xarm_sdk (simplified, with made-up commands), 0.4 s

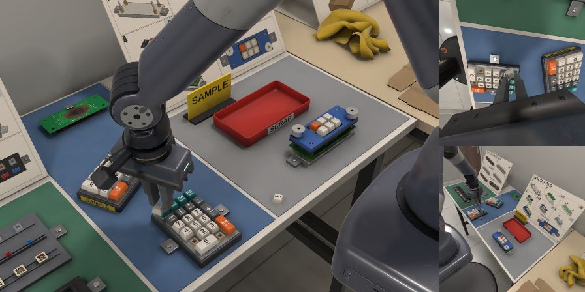R 429 241 870, 4 -11 -99, 96 30 1, 15. Base. Camera -10 604 1477, 49 -57 -66, -76 -65 0
arm.set_servo_cartesian([428.5, 241.3, 869.9, 179.7, 6.9, 107.2])
arm.set_gripper_position(113)
base.move(0.0, 0.0, 0.0)

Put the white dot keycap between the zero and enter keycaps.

arm.set_servo_cartesian([341.4, 205.5, 869.3, 179.9, 7.2, 85.9])
arm.set_gripper_position(77)
